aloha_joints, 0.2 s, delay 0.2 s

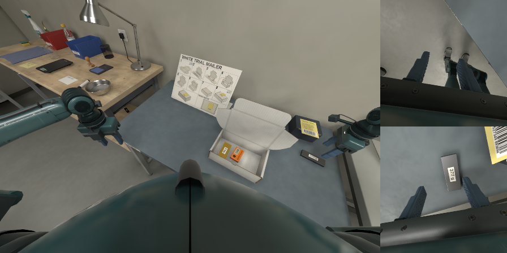R joints 78 80 -102 68 102 -66 -67, 388 -603 108, 3 6 -100, 79 -61 -1, 68. L joints 56 68 -66 115 76 -89 51, 391 315 165, 0 1 -100, 10 -99 -1, 52. Torso joints 477. Base. Head 0 50. Camera 106 0 601, 64 0 -77, 0 -100 0
[0.985, 1.194, -1.150, 2.015, 1.325, -1.545, 0.882, 0.47, 1.354, 1.405, -1.788, 1.191, 1.778, -1.143, -1.176, 0.62, 0.477, 0.000, 0.000, 0.000, 0.000, 0.872]

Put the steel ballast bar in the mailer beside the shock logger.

[0.984, 1.192, -1.152, 2.012, 1.323, -1.544, 0.881, 0.47, 1.325, 1.353, -1.803, 1.091, 1.822, -1.116, -1.308, 0.62, 0.479, 0.000, 0.000, 0.000, 0.001, 0.871]
